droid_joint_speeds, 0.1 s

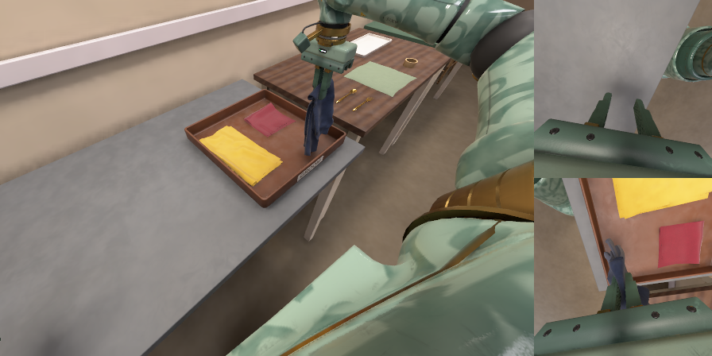R joints 116 71 -96 91 137 -121 -39, 491 -457 198, -1 0 -100, 98 19 -1, 9. L joints 122 62 -105 132 132 -104 24, 384 246 164, 0 0 -100, -98 -22 0, 40. Torso joints 257. Base. Head -36 52. Camera 161 -45 485, 50 -36 -79, -59 -81 0

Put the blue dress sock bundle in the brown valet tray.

[-0.33, -0.34, 0.05, -0.48, -0.29, 0.37, -0.35, 0.96, 0.00, 0.00, 0.00, 0.01, 0.00, 0.00, 0.00, 0.64, 0.000, 0.000, 0.000, 0.00, 0.00, 0.00]
